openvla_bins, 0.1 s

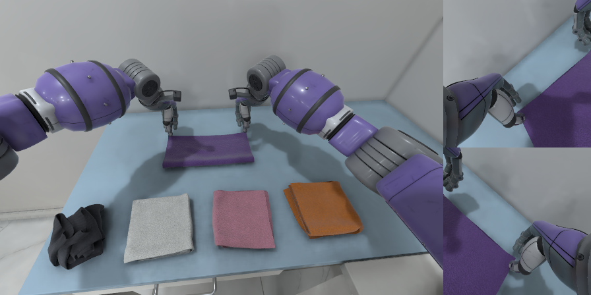R 73 -74 634, 4 79 61, -23 -59 78, 24, tips 15 27 124, 21 66 126, 4 66 125, -12 67 122. L -165 -61 620, -1 79 61, -5 61 -79, 24, tips 15 -27 124, 21 -66 125, 4 -67 125, -12 -67 122. Base. Head -6 46. Camera 1277, 0 -70 -72

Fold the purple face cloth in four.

127 127 127 130 124 127 73 128 126 128 128 130 128 128 130 128 128 130 128 128 128 126 128 131 131 74 128 130 128 128 126 128 128 126 128 128 125 128 128 128 128 128 128
